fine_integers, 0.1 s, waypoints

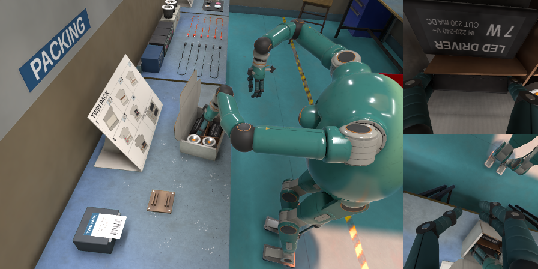R 402 -199 154, -1 1 -100, -57 82 1, 30, tips 0 -24 146, 12 23 147, -12 23 146. L 597 -6 30, 39 1 -92, -3 100 0, 113, tips 0 66 145, 12 -63 147, -12 -64 146. Base. Camera 355 892 901, 18 -69 -70, -95 -30 5
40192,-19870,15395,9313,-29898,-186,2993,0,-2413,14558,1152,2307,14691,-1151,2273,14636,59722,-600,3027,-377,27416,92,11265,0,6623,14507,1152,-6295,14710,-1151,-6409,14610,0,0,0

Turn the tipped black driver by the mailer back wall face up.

40245,-19795,15394,9330,-29942,-258,2961,0,-2361,14567,1152,2256,14683,-1152,2166,14601,59615,-549,2517,-392,27658,28,9692,0,6314,14583,1151,-6173,14729,-1152,-6087,14683,78,18,-2
